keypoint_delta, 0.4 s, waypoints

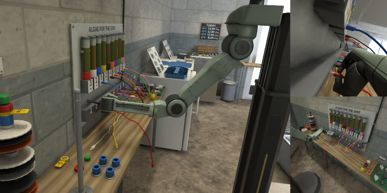R -217 521 1318, -28 78 56, 25 -50 83, 0, tips 22 41 129, 24 68 132, 8 54 76, -13 51 67. Camera 1400, 2 31 95, 100 -5 0

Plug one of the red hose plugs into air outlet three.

R492505498485487513485491504t504526484i506474481m500499500r500499500
